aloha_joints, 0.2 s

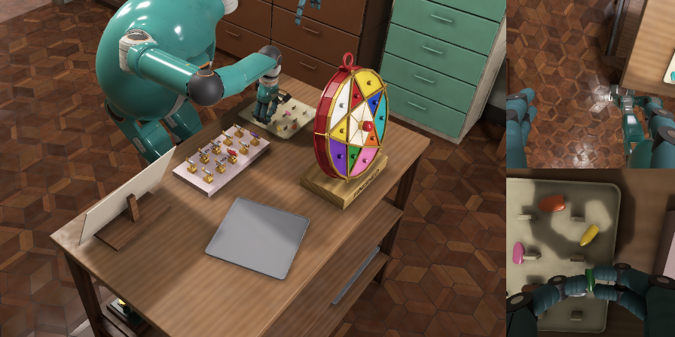R joints 120 49 -85 113 -85 80 3, 433 -33 25, 1 0 -100, -6 -100 -1, 5, tips 0 -12 130, 12 10 131, -12 10 131. L joints 114 115 -60 122 -62 103 -51, 362 379 211, 1 0 -100, 0 -100 0, 126, tips 0 75 145, 12 -74 147, -12 -74 147. Torso joints 363. Base. Camera 1063 -1255 1090, -35 64 -68, 87 50 2
[1.993, 2.000, -1.045, 2.124, -1.085, 1.795, -0.883, 1.00, 0.000, 0.075, 0.145, 0.012, -0.074, 0.147, -0.012, -0.074, 0.147, 2.095, 0.849, -1.479, 1.965, -1.492, 1.392, 0.050, 0.04, 0.000, -0.012, 0.130, 0.012, 0.010, 0.131, -0.012, 0.010, 0.131, 0.363, 0.000, 0.000, 0.000]

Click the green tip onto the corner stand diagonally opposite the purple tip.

[1.993, 1.999, -1.044, 2.124, -1.085, 1.795, -0.882, 1.00, 0.000, 0.075, 0.145, 0.012, -0.074, 0.147, -0.012, -0.074, 0.147, 2.125, 0.902, -1.457, 1.998, -1.444, 1.420, 0.307, 0.00, 0.000, -0.009, 0.128, 0.012, 0.006, 0.130, -0.012, 0.008, 0.130, 0.363, 0.000, 0.000, 0.000]
